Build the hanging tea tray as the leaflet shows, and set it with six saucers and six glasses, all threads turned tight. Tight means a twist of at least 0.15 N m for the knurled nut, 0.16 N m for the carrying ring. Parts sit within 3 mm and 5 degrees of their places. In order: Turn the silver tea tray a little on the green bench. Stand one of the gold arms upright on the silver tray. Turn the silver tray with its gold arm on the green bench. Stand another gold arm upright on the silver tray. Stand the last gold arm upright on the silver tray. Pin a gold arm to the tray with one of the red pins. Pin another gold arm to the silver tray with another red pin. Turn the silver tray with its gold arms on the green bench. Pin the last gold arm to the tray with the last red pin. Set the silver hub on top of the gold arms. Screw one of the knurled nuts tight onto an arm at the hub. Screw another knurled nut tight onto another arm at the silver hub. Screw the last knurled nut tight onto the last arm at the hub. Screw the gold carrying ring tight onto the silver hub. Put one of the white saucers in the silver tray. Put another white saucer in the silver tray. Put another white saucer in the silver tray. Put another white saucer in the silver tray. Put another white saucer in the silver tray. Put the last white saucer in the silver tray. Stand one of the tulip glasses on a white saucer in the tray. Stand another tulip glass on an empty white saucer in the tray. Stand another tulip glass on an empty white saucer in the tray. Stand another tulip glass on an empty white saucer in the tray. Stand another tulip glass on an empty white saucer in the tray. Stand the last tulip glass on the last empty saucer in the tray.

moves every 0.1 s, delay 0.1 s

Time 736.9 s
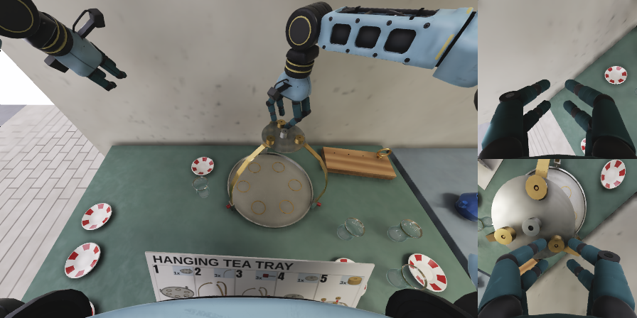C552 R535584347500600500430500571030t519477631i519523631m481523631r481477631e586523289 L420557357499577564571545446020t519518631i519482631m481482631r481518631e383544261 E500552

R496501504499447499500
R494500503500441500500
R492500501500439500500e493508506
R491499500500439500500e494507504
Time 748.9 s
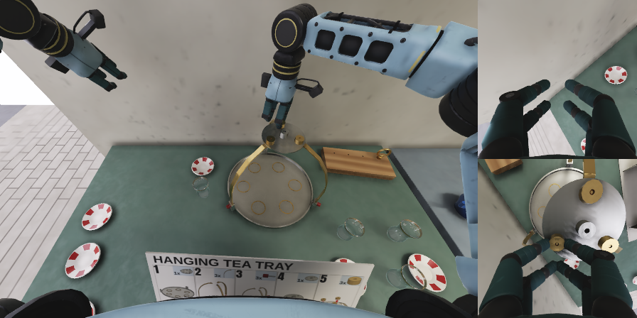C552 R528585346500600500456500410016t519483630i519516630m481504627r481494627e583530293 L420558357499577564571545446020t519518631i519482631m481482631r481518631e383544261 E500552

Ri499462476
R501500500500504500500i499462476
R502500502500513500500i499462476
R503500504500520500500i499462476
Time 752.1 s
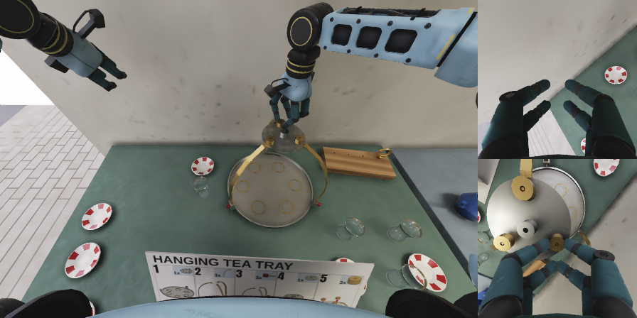C552 R536585347500600501445500584016t518483630i519516630m481504627r481494627e586523289 L420557357499577564571545446020t519518631i519482631m481482631r481518631e383544261 E500552

Ri497462474
R501500499i497462474
Ri497462474
R501500499500499500500t500519492i498470483m500479487r500521487
R500499501500490500500t500507498i499489496m500493496r500508496
R499499502500477500500t500499500i500501500m500501500r500499500
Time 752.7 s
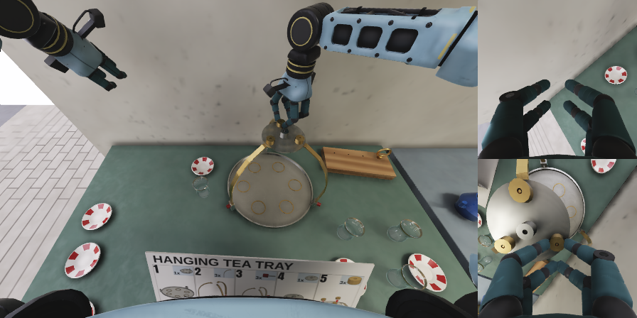C552 R536585347500600501449500586016t518483630i519516630m481504627r481494627e586523289 L420557357499577564571545446020t519518631i519482631m481482631r481518631e383544261 E500552

R497500504500459500500t500497500i500503500m500503500r500497500e494507506
R494500505500445500500t500495500i500505500m500504500r500495500e493509507
R492500504500436500500t500494500i500506500m500512502r500490502e492509507
R490500503500432500500m500513503r500488503e492509507
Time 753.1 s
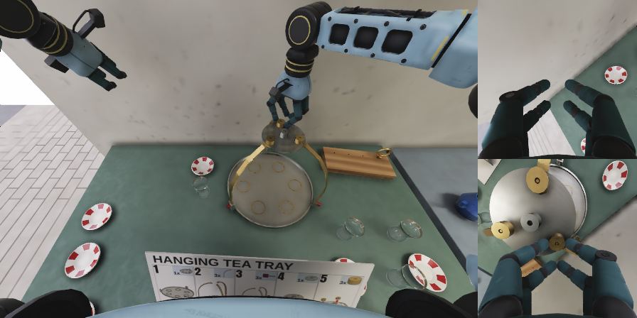C552 R535584349500600500422500562023t518480631i519519631m481507627r481491628e585525290 L420557357499577564571545446020t519518631i519482631m481482631r481518631e383544261 E500552

R490500501500431500500t500499500i500502500m500512503r500489503e493509506
R490499499501431500500m500508502e494508506
R491500496501431500500r500496501e496508505
R491499495501432500500m500503501e497507504
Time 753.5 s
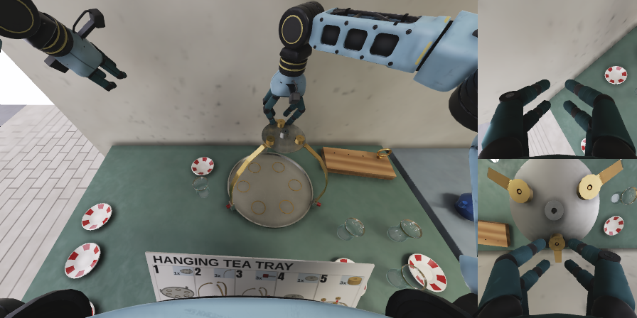C552 R532585349500600500400500491031t518476631i519523631m481520630r481480631e583527292 L420557357499577564571545446020t519518631i519482631m481482631r481518631e383544261 E500552

R493500494500441500500r500498500e498507503
R495500494500454500500e498505503
R497500496500471500500r500499500
R499499497
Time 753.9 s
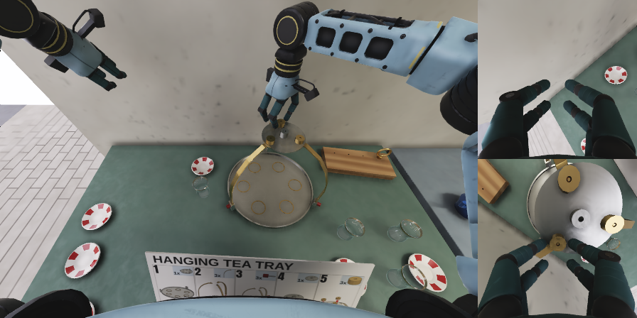C552 R529585348500600501425500434030t518476631i519523631m481522631r481478631e583529292 L420557357499577564571545446020t519518631i519482631m481482631r481518631e383544261 E500552

hold
hold
hold
hold
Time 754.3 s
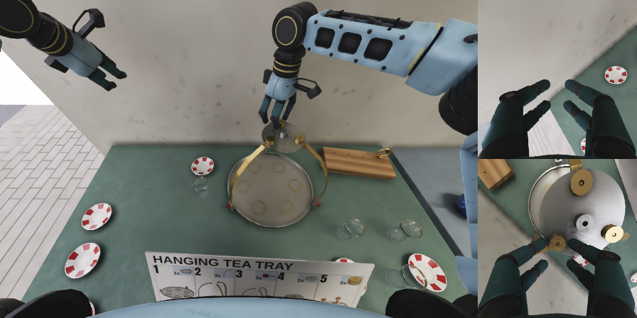C552 R528584348500600500438500421030t518476631i519523631m481523631r481477631e583529293 L420557357499577564571545446020t519518631i519482631m481482631r481518631e383544261 E500552

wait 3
R500500497500489500500
R499500496500480500500
R499500496500480500500
hold
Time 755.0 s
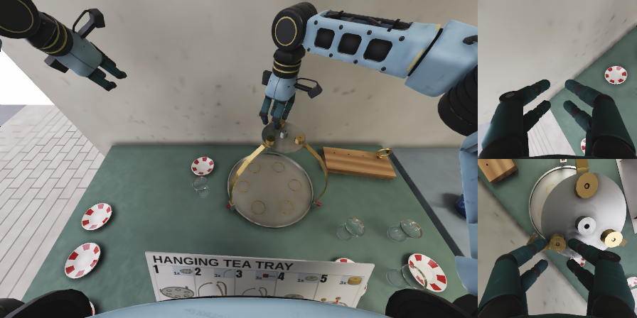C552 R528585347500600500446500416030t518476631i519523631m481523631r481477631e583530293 L420557357499577564571545446020t519518631i519482631m481482631r481518631e383544261 E500552

hold
hold
hold
Rt500505500i500495500m500494500r500505500
Rt500511500i500489500m500490500r500511500
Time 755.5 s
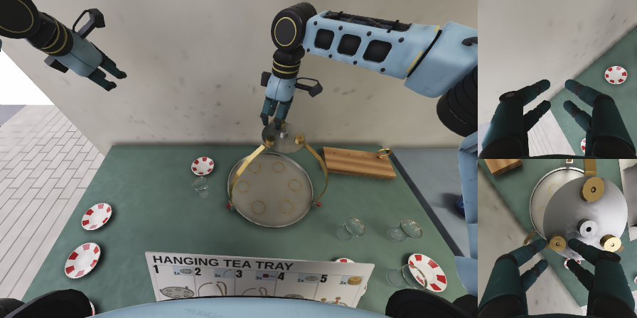C552 R528585347500600500455500411030t518476631i519523631m481523631r481477631e583530293 L420557357499577564571545446020t519518631i519482631m481482631r481518631e383544261 E500552

Rt500503500i500497500m500496499r500503500
Rt500509497i500485495m500484494r500516495
Rt500517492i500471485m500473485r500526486
Rt500524487i500463477m500466478r500534478
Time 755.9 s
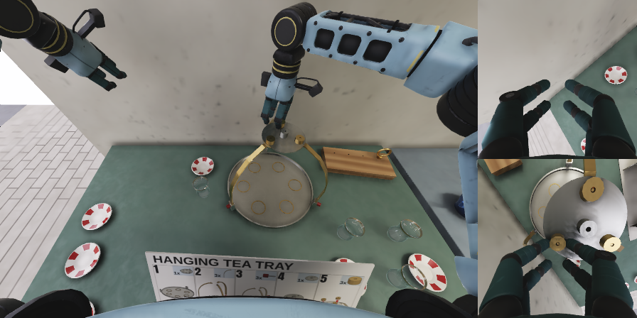C552 R528585347500600500455500411020t518482631i519519631m481515630r481485630e583530293 L420557357499577564571545446020t519518631i519482631m481482631r481518631e383544261 E500552

Rm500475483r500525483
Rt500524488i500462477m500475484r500525483
R501499499500501500500
R502499500500508500500
R503499501500517500500
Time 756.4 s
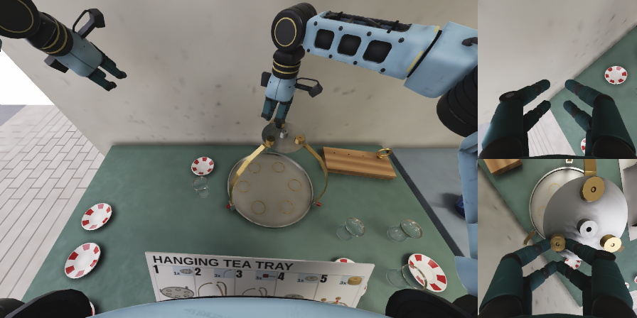C552 R528585347500600500455500411016t518485629i519517630m481504626r481494626e583530293 L420557357499577564571545446020t519518631i519482631m481482631r481518631e383544261 E500552

R503499502500523500500
R504499502500526500500e497496500
R504499502501527500500
R504498502501527500500
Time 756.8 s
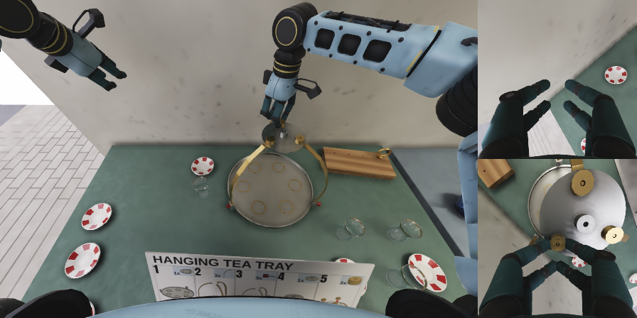C552 R528585348500600500440500420016t518485629i519517630m481504626r481494627e583530293 L420557357499577564571545446020t519518631i519482631m481482631r481518631e383544261 E500552

R504499501500527500500
R505499501500527500500
R505499501500527500500
R505499501500527500500e498496499
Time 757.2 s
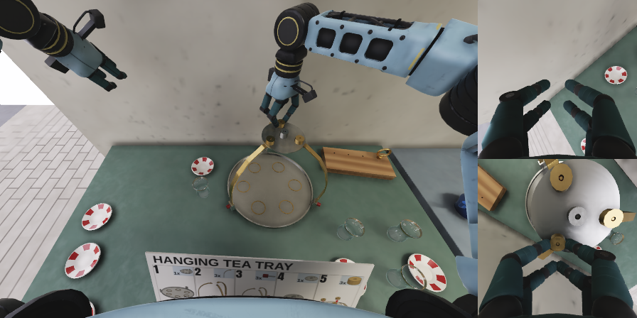C552 R529585349499600500419500442016t518484629i519517630m481504626r481494627e583529292 L420558357499577564571545446020t519518631i519482631m481482631r481518631e383544261 E500552

R505499500500528500500
R505499500500528500500
R505499500500527500500
R505499500500527500500
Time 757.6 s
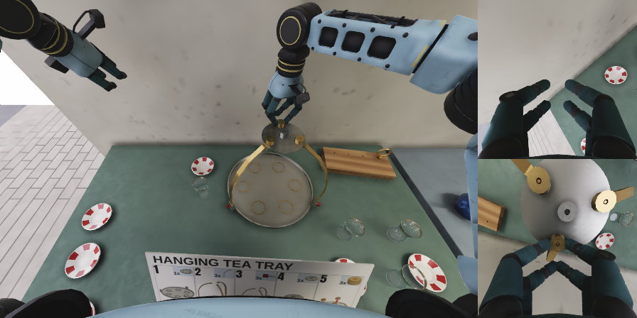C552 R531585349500600500404500473016t518484629i519517630m481504626r481494627e583528292 L420558357499577564571545446020t519518631i519482631m481482631r481518631e383544261 E500552

R505499499500527500500
R505499499500526500500
R504499499500522500500
R503499499500516500500e498496499
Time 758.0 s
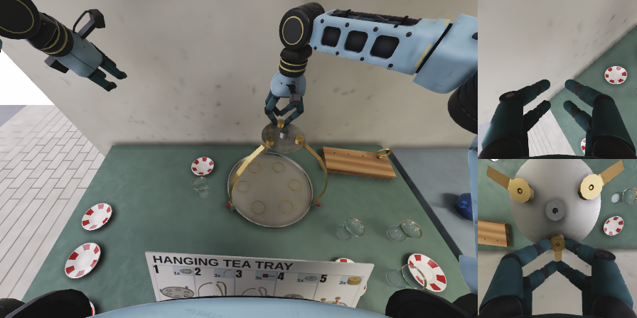C552 R532585350500600501400500503016t518484629i519517630m481504626r481494627e584528292 L420558357499577564571545446020t519518631i519482631m481482631r481518631e383544261 E500552

R502499499500512499500
R500499499500497500500
hold
hold
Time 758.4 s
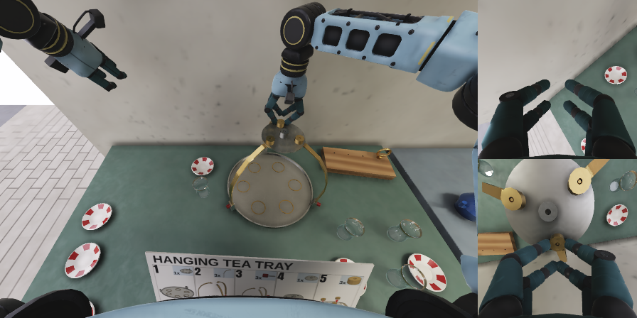C552 R533585350500600501401500517016t518484629i519517630m481504626r481494627e583527291 L420557357499577564571545446020t519518631i519482631m481482631r481518631e383544261 E500552

hold
hold
R501500499500504500500
R502500499500508500500
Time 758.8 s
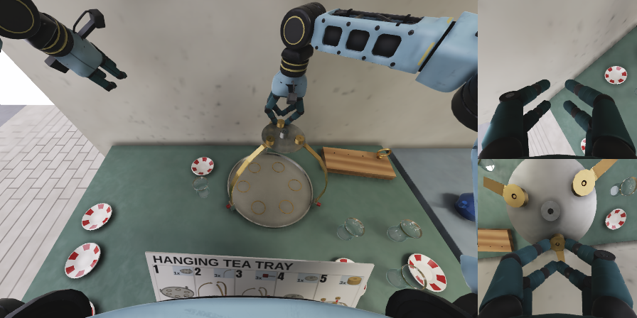C552 R533585350500600500401500511016t518484629i519517630m481504626r481494627e584527291 L420558357499577564571545446020t519518631i519482631m481482631r481518631e383544261 E500552

R502499498500510500500
R503499498500511500500
hold
R501500499500505500500i500462476m500476483
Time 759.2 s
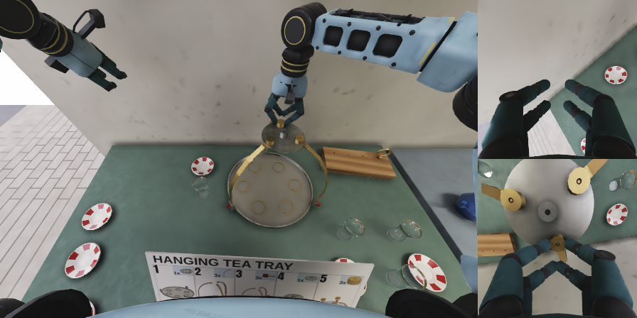C552 R533585349500600500402499519016t518484629i519517630m481504626r481494627e584527291 L420558357499577564571545446020t519518631i519482631m481482631r481518631e383544261 E500552

R501500499
hold
hold
R501499499500504500500
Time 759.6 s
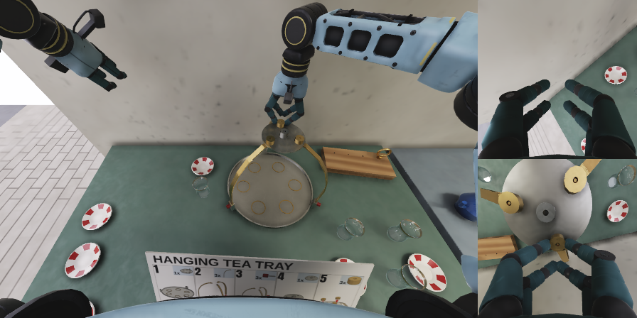C552 R533585349500600500403499524016t518484629i519517630m481504626r481494627e584527291 L420557357499577564571545446020t519518631i519482631m481482631r481518631e383544261 E500552

R502499499500507500500
hold
hold
hold
